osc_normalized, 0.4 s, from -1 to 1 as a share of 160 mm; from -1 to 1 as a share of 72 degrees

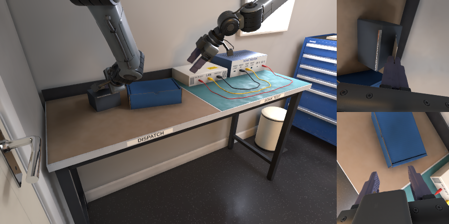R 199 -42 200, 43 44 -79, 90 -26 35, 60. L 294 309 125, 85 23 -48, 46 14 88, 0. Base. Camera -559 354 434, 82 -31 -48, -36 -93 -1

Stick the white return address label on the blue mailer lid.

[0.000, 0.000, 0.000, 0.000, 0.000, 0.000, -0.28, 0.016, -0.149, 0.286, 0.003, 0.002, -0.039, 1.00, 0.000, 0.000, 0.000]
